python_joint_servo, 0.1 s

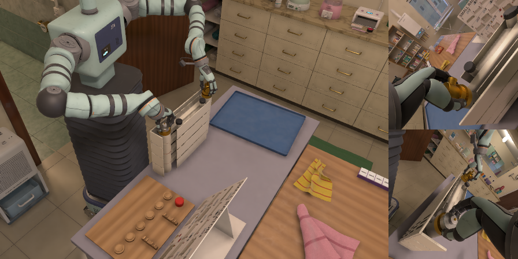R joints 70 78 -80 113 118 -47 -17, 416 -211 1101, -1 -2 -100, 35 93 -2, 35, tips 12 17 104, 20 65 105, 5 64 105. L joints 77 51 -79 108 72 -69 80, 492 80 1101, 0 1 -100, -92 40 1, 34, tips 14 -16 105, 20 -62 106, 5 -63 105. Torso joints 407. Base. Camera 821 -1034 1968, -23 68 -69, 93 36 4
right.servo_j([1.222, 1.368, -1.389, 1.978, 2.068, -0.826, -0.294])
right.gripper.move(0.035)
right.move_thumb(0.012, 0.017, 0.104)
right.move_index(0.020, 0.065, 0.105)
right.move_middle(0.005, 0.064, 0.105)
left.servo_j([1.339, 0.885, -1.376, 1.878, 1.258, -1.206, 1.390])
left.gripper.move(0.034)
left.move_thumb(0.014, -0.016, 0.105)
left.move_index(0.020, -0.062, 0.106)
left.move_middle(0.005, -0.063, 0.105)
torso.move(0.407)
base.move(0.000, 0.000, 0.000)

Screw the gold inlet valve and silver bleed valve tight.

right.servo_j([1.276, 1.412, -1.479, 2.134, 1.509, -0.724, 0.508])
right.gripper.move(0.020)
right.move_thumb(0.013, 0.023, 0.104)
right.move_index(0.019, 0.061, 0.105)
right.move_middle(0.005, 0.060, 0.104)
left.servo_j([1.315, 0.928, -1.354, 1.783, 1.493, -0.935, 0.671])
left.gripper.move(0.019)
left.move_thumb(0.012, -0.022, 0.104)
left.move_index(0.019, -0.059, 0.105)
left.move_middle(0.005, -0.058, 0.104)
